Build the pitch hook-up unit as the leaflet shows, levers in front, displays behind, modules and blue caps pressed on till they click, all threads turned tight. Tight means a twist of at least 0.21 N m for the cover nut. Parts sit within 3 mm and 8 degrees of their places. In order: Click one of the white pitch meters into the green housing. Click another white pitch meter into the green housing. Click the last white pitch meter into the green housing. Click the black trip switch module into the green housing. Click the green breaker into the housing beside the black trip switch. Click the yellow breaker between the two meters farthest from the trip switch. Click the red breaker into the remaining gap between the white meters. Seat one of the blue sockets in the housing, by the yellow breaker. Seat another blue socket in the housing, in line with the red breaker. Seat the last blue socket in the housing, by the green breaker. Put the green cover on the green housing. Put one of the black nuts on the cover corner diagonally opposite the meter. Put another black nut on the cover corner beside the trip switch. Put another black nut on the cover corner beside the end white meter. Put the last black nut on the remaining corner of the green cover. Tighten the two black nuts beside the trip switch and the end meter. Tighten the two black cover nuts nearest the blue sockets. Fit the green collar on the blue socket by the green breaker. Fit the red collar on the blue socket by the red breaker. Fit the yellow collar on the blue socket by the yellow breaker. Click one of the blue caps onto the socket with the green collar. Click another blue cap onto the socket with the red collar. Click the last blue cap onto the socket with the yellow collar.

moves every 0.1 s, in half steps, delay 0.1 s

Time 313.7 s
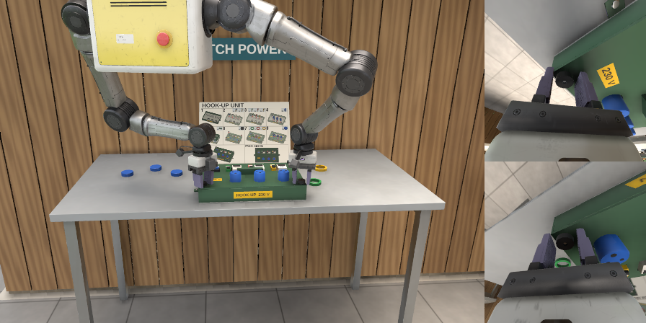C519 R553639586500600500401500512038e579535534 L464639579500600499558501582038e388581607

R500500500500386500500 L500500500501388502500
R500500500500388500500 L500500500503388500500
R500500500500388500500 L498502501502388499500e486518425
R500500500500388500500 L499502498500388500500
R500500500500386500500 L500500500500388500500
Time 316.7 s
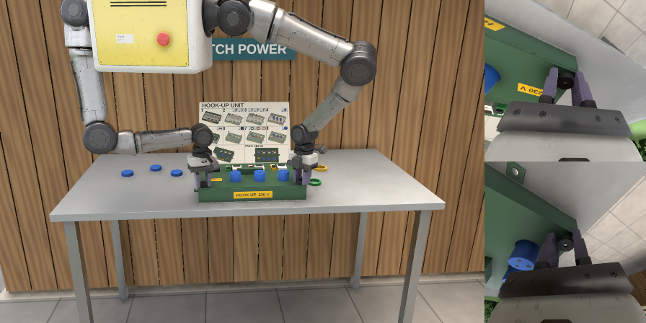C519 R553639586500600500567500426026e582529543 L464639579500600500403500476026e385588556

R497500500500614500500 L503500500500614500500
R498500501500612500500 L503500500500614500500e493500587
R497500503500612500500 L503500500500612500500
R497500503500612500500 L503500500500612500500
R497500503500612500500e496508493 L503500500500612500500e508486587
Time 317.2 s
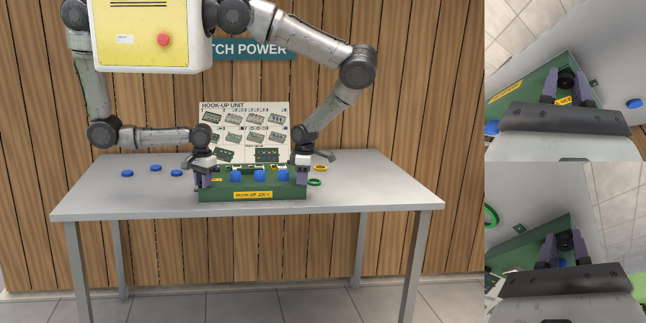C519 R553639585500600500473500404026e581531540 L464639579500600500428500570026e382589579

R498500504500614500500 L504500499500614500500
R498500504500614500500 L504500499500614500500
R498500504500614500500 L504500499500614500500
R500500506500612500500 L504500499500612500500
R500500506500612500500 L504500499500612500500
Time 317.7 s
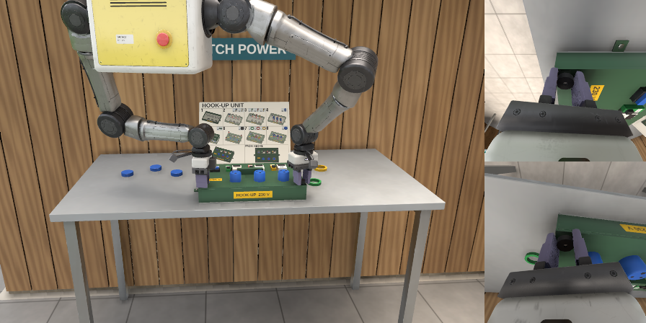C519 R553639585500600500404500472026e580533536 L464639579500600500521500598026e385584600

R501500507500614500500 L504500499500614500500e537462571
R501502507502612499500 L504500499500614500500
R502502506502612499500 L504500499500612500500
R502502506502612499500 L504500499500612500500
R502502506502614499500 L504500499500612500500
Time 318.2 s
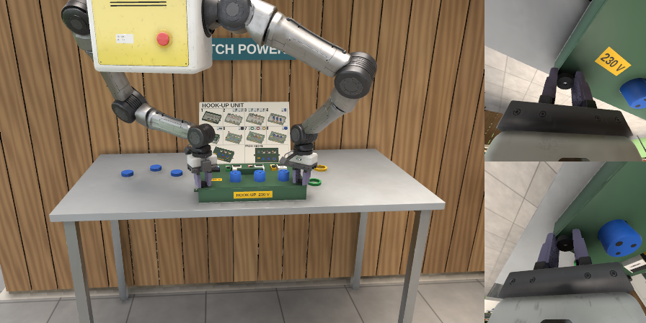C519 R552639585500600499425500566026e578536532 L464639579500600500594500535026e394575617

R504502505502614499500 L504500499500614500500
R504502505502612499500e485520479 L504500499500612500500
R504502505502608499500 L504500499500610500500
R505502503500590497500 L504500499500590500500e531472518
R505502503499568498500 L504500499500566500500e515488505
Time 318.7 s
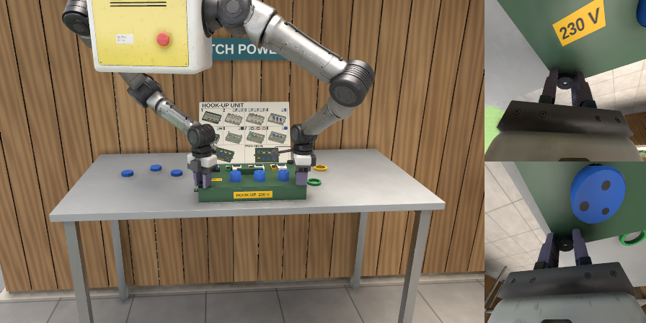C519 R552639586499600500513500599026e574541526 L464639579500600500580500440026e406563629

R504502502499536498500 L504500499500534500500
hold
L504500499500502500500
hold
hold
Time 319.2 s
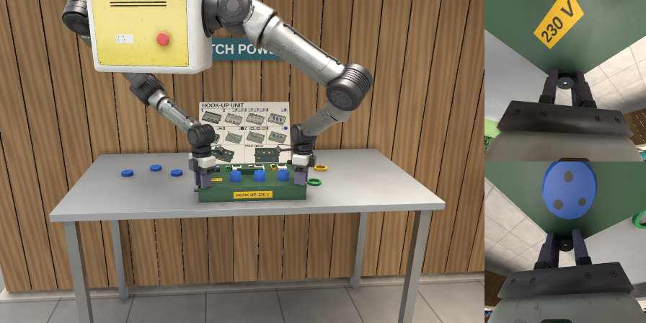C519 R552639586500600500536500593026e572543524 L464639579500600500565500424026e408562630

R504500502502500499512 L504500499500498500512
hold
hold
hold
hold
R500502500
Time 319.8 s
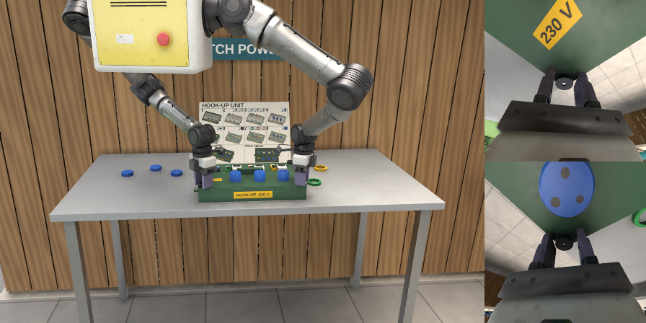C519 R553639586500600500536500593038e572543524 L464639579500600500565500424038e408562630

R499502498500496500500 L499500498500496500500
R500500500500476500500 L500500500500478500500
R500500500500454500500 L500500500500454500500
R498500501500424500500 L500500500500424500500
R500500500500400500500 L500500500500402500500
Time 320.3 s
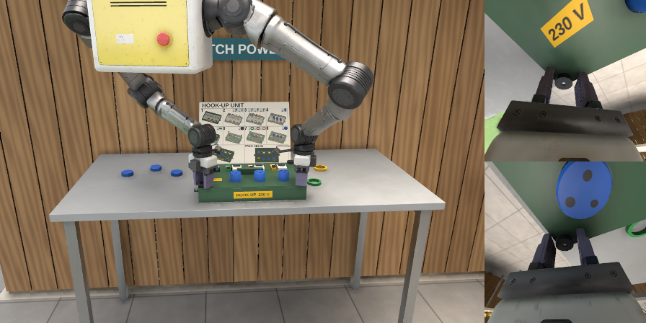C519 R553639586500600500514500599038e573542525 L464639579500600500581500441038e406564628

R500500500500390500500 L500500500500390500500
R501500502500388500500 L500500500500388500500
R500500500500388500500 L499500498500388500500
R502500499500388500500 L498502501500388500500
R500500500500388500500 L500502500500388500500
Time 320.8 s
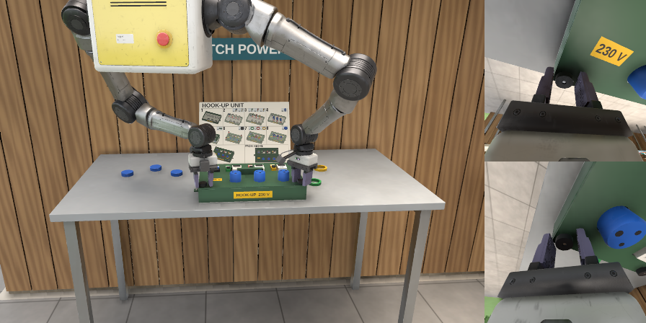C519 R553639586500600501425500566038e577537531 L464639579500600500594500534038e394575617

R500500500500388500500 L500500500501388502500
R500500500500388500500 L500500500501388502500
R500500500500386500500 L500500500500386500500
R500500500499386498500 L500502500502388499500e479526429
R500500500500388500500 L500500500503388500500
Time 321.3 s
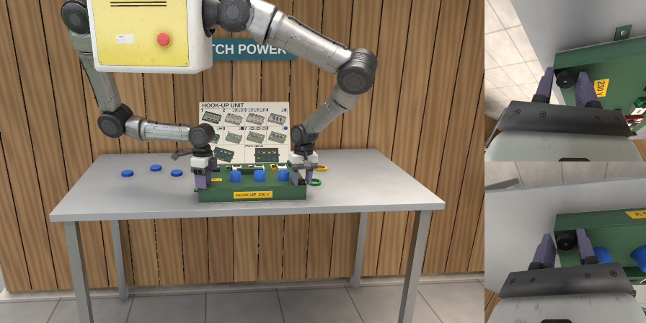C519 R553639586500600501404500472038e580534536 L464639579500600499521501598038e385584599

R500500500500388500500 L500500500501388502500
R500500500500388500500 L499500498500388500500
R500500500500386500500 L500502500502388499500
R500500500500386500500 L500500500502388499500e500508419
R502498499500388500500 L502500499500388500500
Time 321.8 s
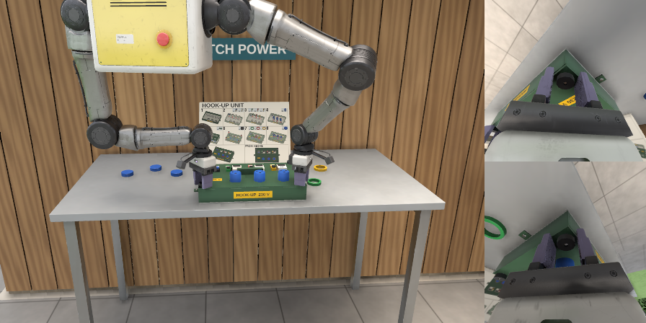C519 R553639586500600500473500404038e581532540 L464639579500600500428500570038e382589578

R500498500500388500500 L500498500500388500500
R500500500500388500500 L499500498501388502500e515494416
R498502501500388500500 L502500499501388502500
R498500501500386500500 L501500502503388500500
R500500500500386500500 L502500499502388499500e528482419
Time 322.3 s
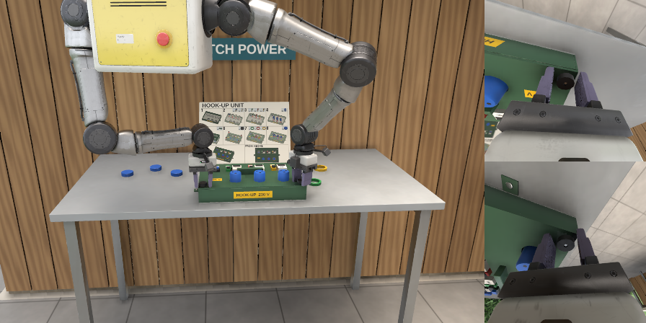C519 R553639586500600500566500425038e582530543 L464639579500600500403500477038e386588557

R500500500500388500500 L500500497502388499500
R500500500500392500500 L500500500500392500500e535476433
R500500500500410500500 L500500500501412502500e521486463
R500500500500434500462 L501500502501436502462e510494484
R500500500500464500500 L501498502502464499500
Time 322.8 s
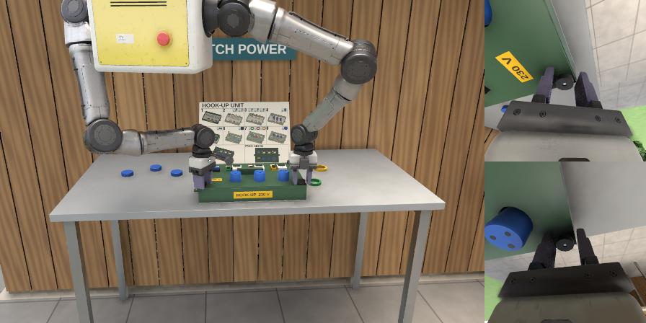C519 R553639586500600500600500506038e583528546 L464639579500600500458500409038e393583539

L500498500
hold
hold
hold
R501500502500504500500 L502500499498504501500
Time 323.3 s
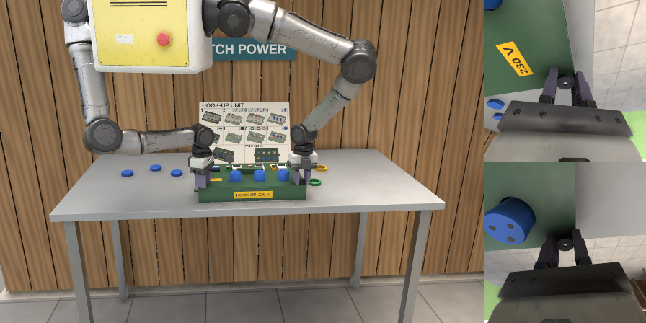C519 R552639586500600500599500516027e583528546 L464639579501600500467501405026e394583538

R501500502500522500500 L502500499498522501500
R501500502500546500500 L502500499500546500500
R501500502500576500500 L502500499500578500500e471520556
R501500502500600500500 L502500499500600500500
R501500502500612500500 L502500499500610500500
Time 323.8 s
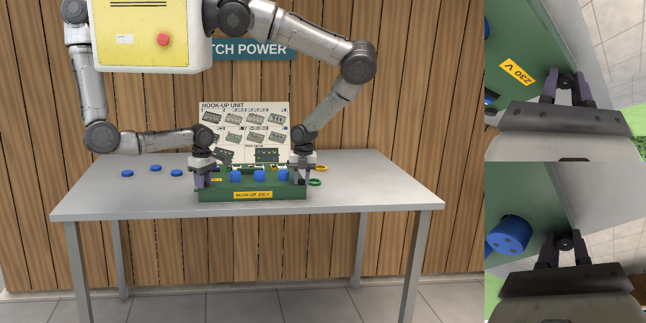C519 R553639586500600500594500467026e583529545 L464639579500600500426500433026e388587548

R501500502500614500500 L503500500500612500500e472518584
R501500502500614500500 L503500500500614500500
R500500503500612500500 L503500500500614500500
R500500503500612500500 L503500500500612500500e487502590
R500500503500614500500 L503500500500612500500
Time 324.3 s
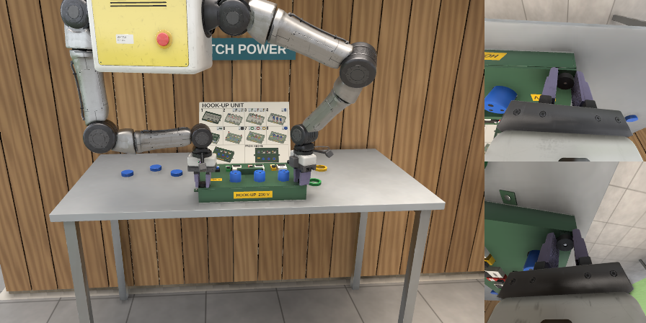C519 R553639586500600500533500405026e582530542 L464639579500600500401500517026e383589565

R500500503500614500500 L503500500500612500500
R500500503500614500500e496508493 L503500500500614500500
R500500503500612500500 L503500500500612500500
R500500503500612500500 L503500500500612500500e514482585
R500502503500612500500 L504500499500612500500
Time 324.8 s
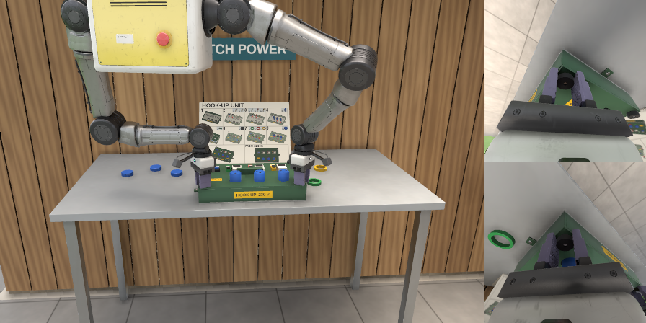C519 R553639585500600500430500429026e581532538 L464639579500600500471500596026e383587591

R500502503500614500500 L504500499500614500500
R500502503500614500500 L504500499500614500500
R501502504500612500500 L504500499500612500500
R501502504500612500500 L504500499500612500500
R501502504500614500500 L504500499500612500500e540462569
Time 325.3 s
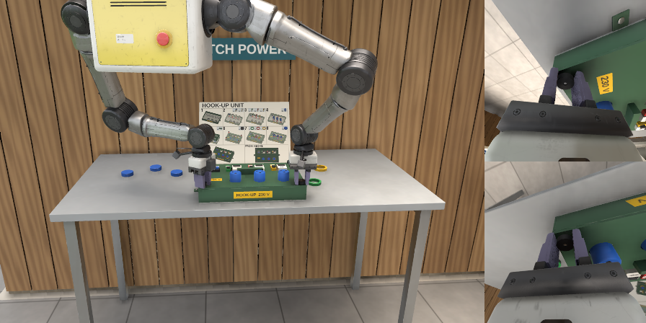C519 R552639585500600500401500512026e579534535 L464639579500600500558500581026e388581607

R501502504500614500500 L504500499500612500500
R501502504500612500500 L504500499500612500500
R503502503500612500500 L504500499500614500500
R503502503500614500500e487518482 L504500499500614500500
R503502503500614500500 L504500499500612500500
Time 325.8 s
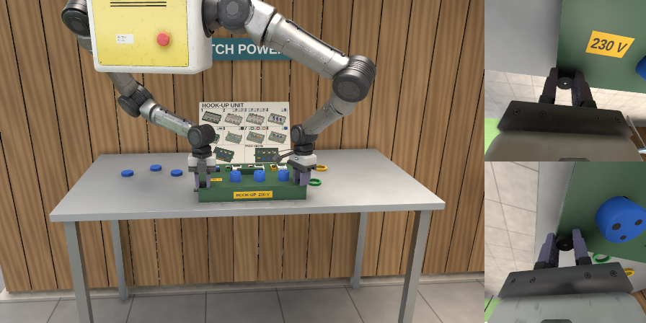C519 R552639586500600500466500594026e576539529 L464640579500600500599500484026e401568625

R503502503500608500500 L504500499500608500500
R503502503500590500500 L504500499500590500500e530474517
R503502503500566500500 L504500499500566500500
R503502503500536500500 L504500499500534500500e504496499
L504500499500512500500
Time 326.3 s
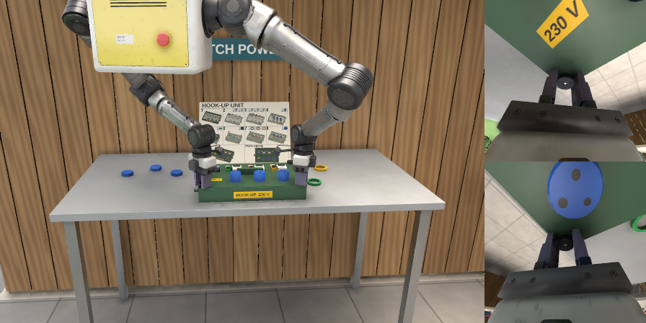C519 R552639586500600500533500594026e573543524 L464640579500600500567501426026e408562629

hold
hold
R501502502500500500512 L504500499500500500512
hold
hold
hold
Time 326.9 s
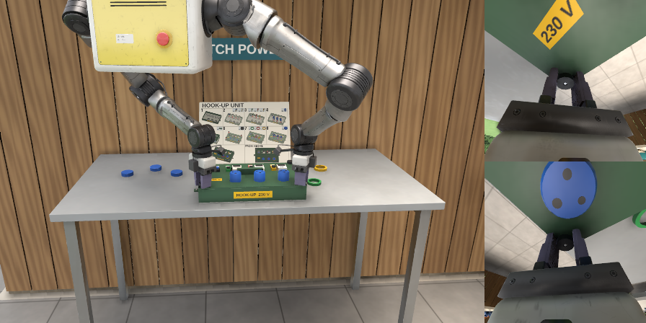C519 R553639586500600500536500593036e572544524 L464640579500600501565501424032e408562629

R500500500
hold
R500500500500496500500 L500500500500496500500
R500500500500478500500 L500500500500476500500
R500500500500454500500 L500500500500454500500
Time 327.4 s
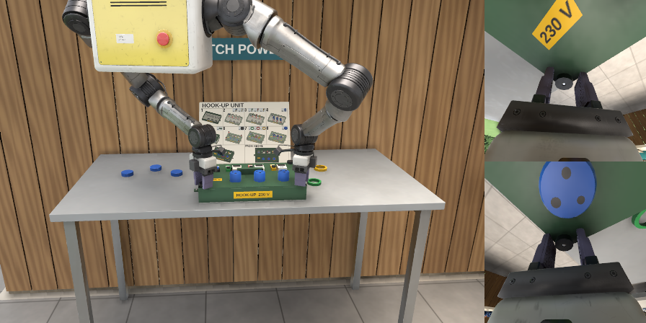C519 R553640586500600500534500594038e572543524 L464640579500600501567501426038e408562629

R500500500500424500500 L500500500500424500500
R500500500500400500500 L500500500500400500500
R500500500500390500500 L500500500500390500500
R500500500500388500500 L500500500500388500500
R500500500500386500500 L500500500502388499500
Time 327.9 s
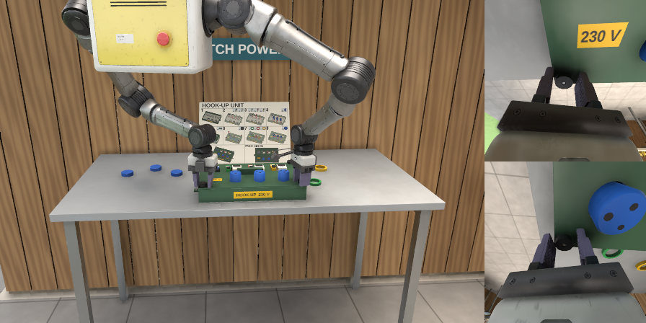C519 R553640586500600500458500591038e576540529 L464639579499600500600501494038e399571622

R500500500500386500500 L497502500502388499500
R500500500500388500500 L500502500500388500500
R500500500500388500500 L500500500500386500500
R502500499500388500500 L500500500500388500500
R499500498500386500500 L499500498500388500500
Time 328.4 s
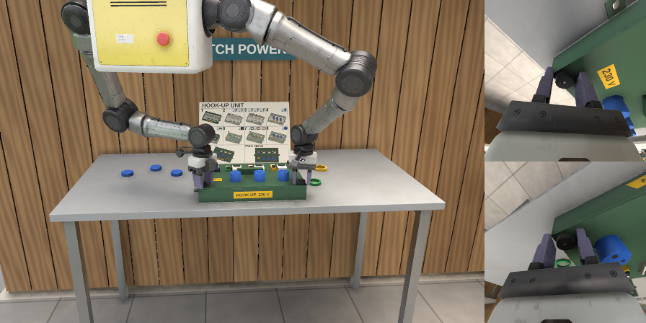C519 R553639586500600500401500512038e579536534 L464639579500600500557500582038e388581606

R500500500500388500500 L500502500501388502500e482526429
R501498502500388500500 L500500500501388502500
R500500500500388500500 L501500502502388499500
R499500498500386500500 L499500498500388500500
R499500498500388500500 L499502498500388500500e498510420
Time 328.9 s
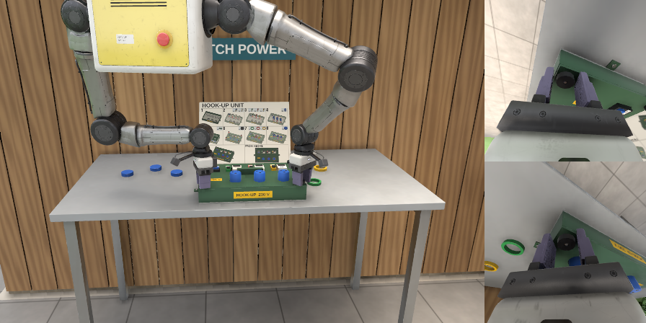C519 R553639586500600500437500422038e581533538 L464639579500600500461500592038e383588587

R501500502500388500500 L502500499501388502500
R501500502500388500500 L501500502503388500500
R500500500500386500500 L502500499500388500500
R500500500500386500500 L499500498500388500500e514496417
R500500500500388500500 L500500500501388502500
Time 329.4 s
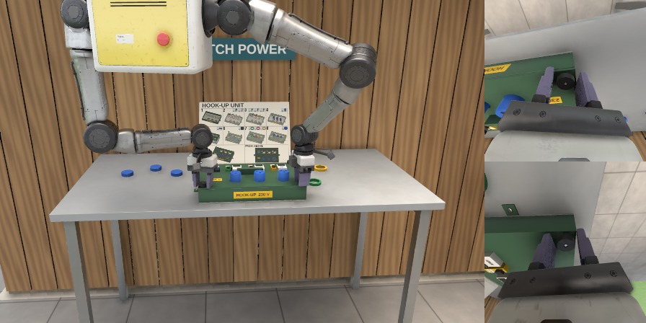C519 R553639586500600500532500405038e582531542 L464640579500600499401500517038e384589565

R500500500500388500500 L500500500503388500500
R500500500500388500500 L502500499503388500500e529482420
R500500500500388500500 L502498499502388499500
R500500500500392500500 L501498502500392500500e535476433
R500500500500410500500 L502500499500412500500e523484462
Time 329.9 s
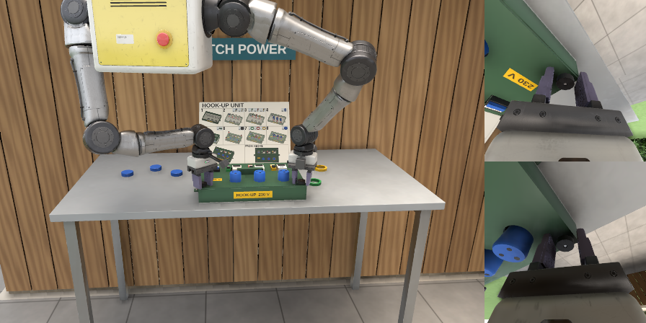C519 R553639586500600500597500476038e583529545 L464639579500600500433500425038e390585544

R500500500500434500462 L500500500501436502462e510492484
R498500501500464500500 L498500501503466500500
hold
L502500499500498500500
hold
